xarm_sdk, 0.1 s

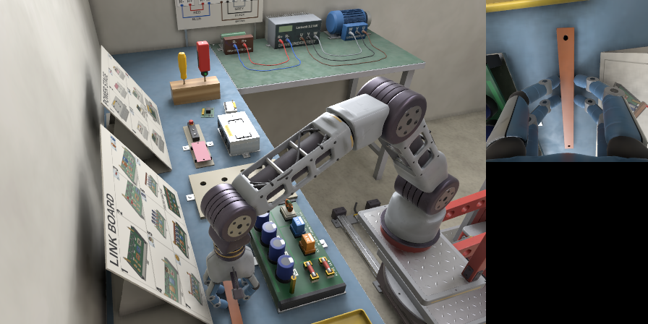R 933 159 5, 0 0 -100, 100 -7 0, 20, tips 19 -18 146, 18 19 147, -18 19 147, -18 -18 147. Base. Camera 1037 591 715, -23 -75 -62, -96 29 0
arm.set_servo_cartesian([932.7, 159.0, 5.1, -179.9, 0.1, 86.2])
arm.set_gripper_position(138)
arm.move_thumb(18.6, -17.6, 146.3)
arm.move_index(18.4, 18.8, 146.6)
arm.move_middle(-18.4, 19.0, 146.7)
arm.move_ring(-18.4, -18.3, 146.8)
base.move(0.0, 0.0, 0.0)

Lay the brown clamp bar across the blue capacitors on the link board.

arm.set_servo_cartesian([932.7, 159.0, 5.3, -179.9, 0.1, 86.2])
arm.set_gripper_position(21)
arm.move_thumb(18.6, -10.0, 143.3)
arm.move_index(18.4, 8.3, 142.1)
arm.move_middle(-18.4, 8.5, 142.2)
arm.move_ring(-18.4, -7.9, 142.4)
